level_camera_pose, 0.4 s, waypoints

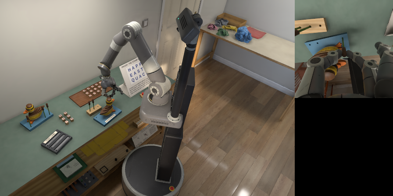R -200 1234 1372, 12 99 -5, 77 -6 64, 6, tips 0 -16 175, 30 94 176, 0 14 178, -30 95 176. Base. Camera 2202, 6 67 74, 100 -8 0
R450809593512599495577494564006t500500500i500500500m500500500r500500500 B500500500

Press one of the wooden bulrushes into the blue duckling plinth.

R450810593512599495577494564000t500523489m500464480r500499500 B500500499
